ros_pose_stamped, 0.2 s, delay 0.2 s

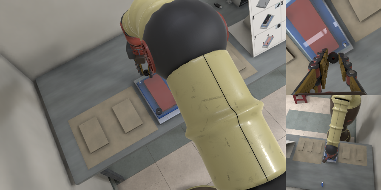R 586 -383 92, -1 -1 -100, 85 53 -1, 24. Base. Camera 236 -27 900, 33 -29 -90, -82 -55 -13
pose: {position: {x: 0.5856, y: -0.3834, z: 0.0917}, orientation: {x: -0.486, y: -0.874, z: 0.004, w: 0.001}}
gripper: {position: 0.0237}
base: {forward: 0.0000, left: 0.0000, turn_left: 0.000}

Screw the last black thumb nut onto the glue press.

pose: {position: {x: 0.6017, y: -0.3474, z: 0.0873}, orientation: {x: -0.389, y: -0.921, z: -0.002, w: 0.001}}
gripper: {position: 0.0141}
